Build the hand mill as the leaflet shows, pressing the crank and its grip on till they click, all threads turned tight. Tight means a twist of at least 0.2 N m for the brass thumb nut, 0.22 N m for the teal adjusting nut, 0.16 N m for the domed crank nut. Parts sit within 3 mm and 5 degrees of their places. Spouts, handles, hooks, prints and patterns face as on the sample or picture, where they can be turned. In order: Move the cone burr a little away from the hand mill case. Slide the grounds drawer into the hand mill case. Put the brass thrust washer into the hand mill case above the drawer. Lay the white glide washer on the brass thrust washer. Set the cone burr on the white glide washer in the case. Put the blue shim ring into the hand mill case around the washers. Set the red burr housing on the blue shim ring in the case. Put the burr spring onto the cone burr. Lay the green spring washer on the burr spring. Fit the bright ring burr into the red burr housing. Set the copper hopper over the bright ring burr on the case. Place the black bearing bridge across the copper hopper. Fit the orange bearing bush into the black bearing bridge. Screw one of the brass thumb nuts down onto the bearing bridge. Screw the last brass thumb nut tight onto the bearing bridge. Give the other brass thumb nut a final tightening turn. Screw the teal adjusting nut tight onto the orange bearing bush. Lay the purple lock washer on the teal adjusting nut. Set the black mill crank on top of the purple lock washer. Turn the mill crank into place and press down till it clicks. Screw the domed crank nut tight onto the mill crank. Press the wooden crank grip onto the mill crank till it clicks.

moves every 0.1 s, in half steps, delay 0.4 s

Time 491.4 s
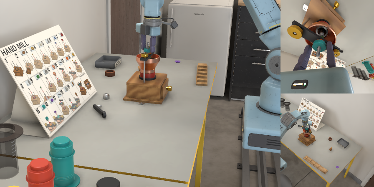C520 R511587614500600500567500426044e585505626

R500500500
R501500498500500500493
hold
R501500498500502500500
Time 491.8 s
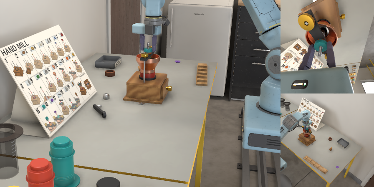C520 R512587617500600500593500464031e586507632

R500500496500522500500
R499500493500548500500
R496500489500574500500
R492500488500594500500
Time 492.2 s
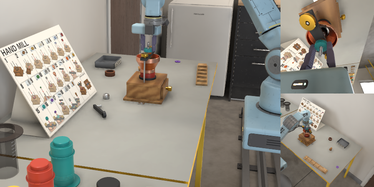C520 R512587617500600500594500465031e586507632

R490500489500602500500
R486502492501606498500
R485502494501606498500e484498476
R484502497500604500500e485498480
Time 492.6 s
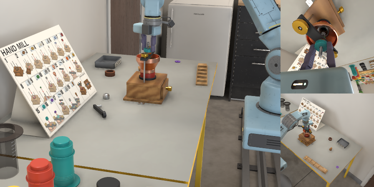C520 R511587616500600500572500431031e586506629

R485502500500604500500e485498478
R484502502500606500500e486500477
R485502504500606500500
R486502507500604500500
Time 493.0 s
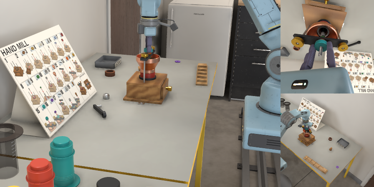C520 R508587614500600500504500400031e583505623

R489502510500604500500
R491502511500604500500
R492502514500606500500
R496502514500604500500e493500486
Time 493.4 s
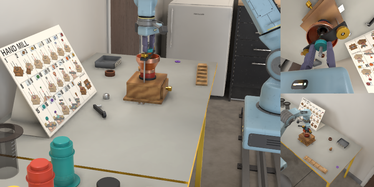C520 R505587615500600500432500426031e580504618

R499502513500592500500e496500489
R500502511501574498500e496498489
R500502509501562498500e496498489
R501502507500556500500
